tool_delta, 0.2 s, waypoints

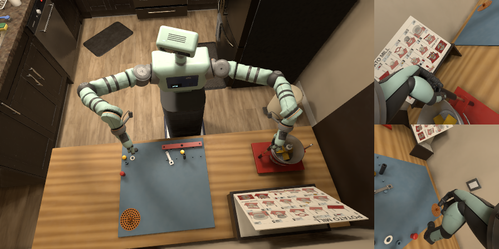R -290 921 311, -14 99 -4, 51 3 -86, 28, tips 13 12 90, 13 67 92, 5 36 62. L 425 961 335, 0 100 0, 19 0 98, 10, tips 13 -25 104, 18 -48 106, 3 -49 105. Base. Camera 1207, -1 90 43, 100 1 0

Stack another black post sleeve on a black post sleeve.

R500500500500500500501t500500500i500500500m500500500 L499500529500500500490t501492498i499507497m500502499 B500500500
